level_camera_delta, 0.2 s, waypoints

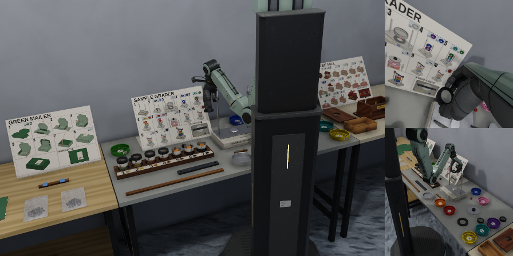R 43 775 1902, 2 97 -23, -6 23 97, 47, tips 19 21 149, 31 88 150, 8 87 150, -13 52 68. Base. Camera 957, -3 42 91, 100 6 0

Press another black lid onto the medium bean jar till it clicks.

R457502470501500501485t501516498i499492499m500493498r500500500 B500500500
